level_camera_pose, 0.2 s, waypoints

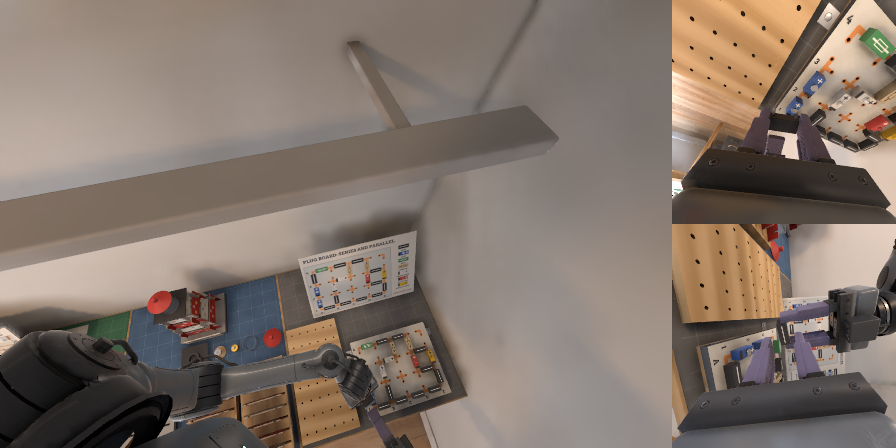R 111 896 -134, -52 30 80, -16 -95 25, 30. L 80 903 -85, 16 96 -24, 82 1 58, 39. Base. Camera 1020, 0 87 49, 100 0 0
R528724216448530580484405525030 L520726229516596476582501558039 B500500500

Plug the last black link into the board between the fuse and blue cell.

L520726228516596475584500555029
